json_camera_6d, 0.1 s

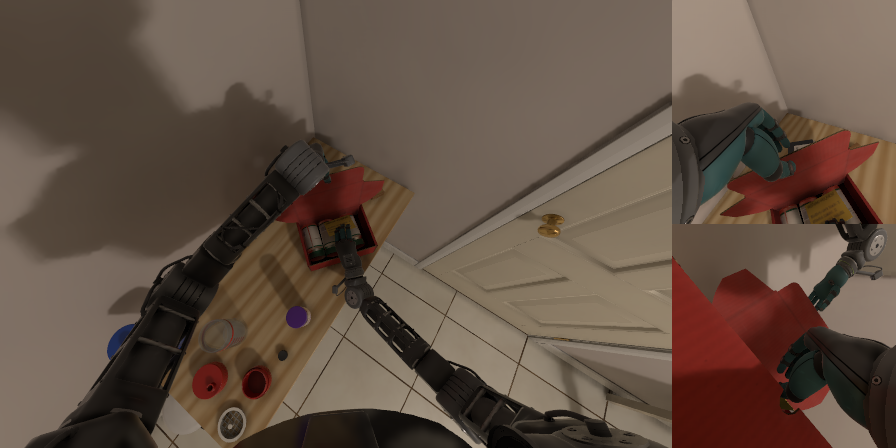R 22 28 799, -3 -67 74, -32 -70 -64, 15, tips 15 32 124, 21 62 125, 4 62 125, -13 62 121. L -27 -137 613, 25 30 92, 29 88 -37, 23, tips 15 -28 124, 21 -66 125, 4 -66 125, -12 -66 121. Base. Camera 1681, 0 -38 -93
{"right": {"position": [0.022, 0.028, 0.799], "rotation": [-0.948, 0.251, 0.193, -0.316, -0.697, -0.644], "gripper": 0.015, "thumb": [0.015, 0.032, 0.124], "index": [0.021, 0.062, 0.125], "middle": [0.004, 0.062, 0.125], "ring": [-0.013, 0.062, 0.121]}, "left": {"position": [-0.027, -0.137, 0.613], "rotation": [0.923, -0.362, -0.132, 0.292, 0.882, -0.371], "gripper": 0.023, "thumb": [0.015, -0.028, 0.124], "index": [0.021, -0.066, 0.125], "middle": [0.004, -0.066, 0.125], "ring": [-0.012, -0.066, 0.121]}, "base": [0.000, 0.000, 0.000]}

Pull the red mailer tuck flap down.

{"right": {"position": [0.034, 0.022, 0.766], "rotation": [-0.950, 0.290, 0.117, -0.296, -0.712, -0.636], "gripper": 0.017, "thumb": [0.015, 0.031, 0.124], "index": [0.021, 0.063, 0.125], "middle": [0.004, 0.063, 0.125], "ring": [-0.013, 0.063, 0.121]}, "left": {"position": [-0.026, -0.130, 0.629], "rotation": [0.923, -0.361, -0.132, 0.292, 0.882, -0.370], "gripper": 0.019, "thumb": [0.015, -0.031, 0.123], "index": [0.021, -0.063, 0.125], "middle": [0.004, -0.065, 0.125], "ring": [-0.012, -0.065, 0.121]}, "base": [0.000, 0.000, 0.000]}
